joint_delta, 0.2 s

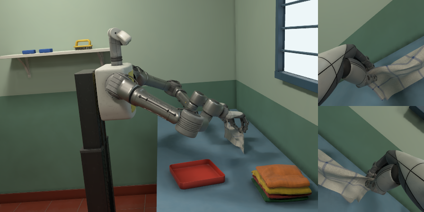R joints 56 39 -74 104 7 -63 82, 713 -52 941, 33 7 -94, 92 19 34, 0, tips 18 46 133, 25 59 135, 6 62 135, -11 56 131. L joints 52 49 -75 115 5 -82 96, 673 166 940, 33 6 -94, -93 -15 -33, 0, tips 18 -45 134, 25 -60 136, 6 -60 136, -11 -53 132. Torso joints 763. Base. Camera 298 -1704 1482, -2 98 -22, 100 0 -7

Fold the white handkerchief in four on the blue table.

R489501499508487497505500t500508497i499496498m500496499r500500500 L490498496504483496506500t501489497i498508497m500505498r500500500 B500500500
